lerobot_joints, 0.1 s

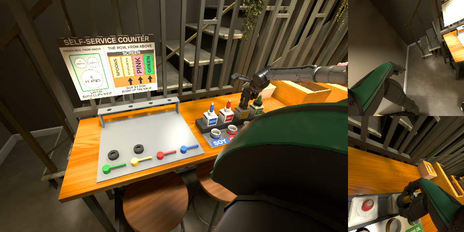R joints 47 107 -74 75 82 -38 45, 277 -791 114, -1 0 -100, 47 -88 0, 34, tips 14 21 124, 24 71 125, 6 70 126, -10 40 62, -21 39 56. L joints 23 118 24 99 117 -92 19, 326 375 537, 0 0 -100, -100 0 0, 96, tips 15 12 123, 21 -106 124, 4 -106 125, -13 -107 122, -28 -104 102. Torso joints 400. Base. Head -45 36. Camera 67 -62 524, 57 -57 -59, -71 -71 1
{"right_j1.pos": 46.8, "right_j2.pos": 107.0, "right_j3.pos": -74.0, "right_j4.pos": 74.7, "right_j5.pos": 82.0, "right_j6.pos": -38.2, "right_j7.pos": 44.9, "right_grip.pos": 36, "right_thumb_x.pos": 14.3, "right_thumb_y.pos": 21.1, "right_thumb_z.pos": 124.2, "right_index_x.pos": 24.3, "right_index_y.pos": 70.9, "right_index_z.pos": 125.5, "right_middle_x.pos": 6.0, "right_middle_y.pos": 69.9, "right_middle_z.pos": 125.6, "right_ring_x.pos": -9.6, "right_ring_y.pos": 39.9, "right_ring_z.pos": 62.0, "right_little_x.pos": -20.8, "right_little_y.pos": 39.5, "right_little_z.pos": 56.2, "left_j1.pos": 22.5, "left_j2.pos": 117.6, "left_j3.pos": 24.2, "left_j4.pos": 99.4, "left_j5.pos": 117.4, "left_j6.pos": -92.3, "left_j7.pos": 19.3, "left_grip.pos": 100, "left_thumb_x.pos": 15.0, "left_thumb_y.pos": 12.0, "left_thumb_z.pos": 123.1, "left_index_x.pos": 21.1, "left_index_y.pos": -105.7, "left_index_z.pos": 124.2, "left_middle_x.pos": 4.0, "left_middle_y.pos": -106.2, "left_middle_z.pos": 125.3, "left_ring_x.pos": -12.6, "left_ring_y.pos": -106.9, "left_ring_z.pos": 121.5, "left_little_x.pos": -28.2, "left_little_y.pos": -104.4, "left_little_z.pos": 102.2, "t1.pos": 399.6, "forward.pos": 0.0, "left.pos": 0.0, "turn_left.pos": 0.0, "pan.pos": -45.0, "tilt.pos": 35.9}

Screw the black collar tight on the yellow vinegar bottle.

{"right_j1.pos": 43.7, "right_j2.pos": 102.0, "right_j3.pos": -66.6, "right_j4.pos": 73.9, "right_j5.pos": 66.9, "right_j6.pos": -56.0, "right_j7.pos": 76.2, "right_grip.pos": 20, "right_thumb_x.pos": 17.3, "right_thumb_y.pos": 36.1, "right_thumb_z.pos": 121.2, "right_index_x.pos": 23.1, "right_index_y.pos": 62.6, "right_index_z.pos": 123.5, "right_middle_x.pos": 5.9, "right_middle_y.pos": 62.3, "right_middle_z.pos": 123.4, "right_ring_x.pos": -9.6, "right_ring_y.pos": 39.9, "right_ring_z.pos": 59.0, "right_little_x.pos": -20.9, "right_little_y.pos": 39.5, "right_little_z.pos": 54.7, "left_j1.pos": 22.3, "left_j2.pos": 117.7, "left_j3.pos": 24.3, "left_j4.pos": 99.3, "left_j5.pos": 117.5, "left_j6.pos": -92.2, "left_j7.pos": 19.3, "left_grip.pos": 100, "left_thumb_x.pos": 15.0, "left_thumb_y.pos": 12.0, "left_thumb_z.pos": 123.1, "left_index_x.pos": 21.1, "left_index_y.pos": -105.7, "left_index_z.pos": 124.2, "left_middle_x.pos": 4.0, "left_middle_y.pos": -106.2, "left_middle_z.pos": 125.3, "left_ring_x.pos": -12.6, "left_ring_y.pos": -106.9, "left_ring_z.pos": 121.5, "left_little_x.pos": -28.2, "left_little_y.pos": -104.4, "left_little_z.pos": 102.2, "t1.pos": 399.6, "forward.pos": 0.0, "left.pos": 0.1, "turn_left.pos": 0.0, "pan.pos": -45.0, "tilt.pos": 35.9}
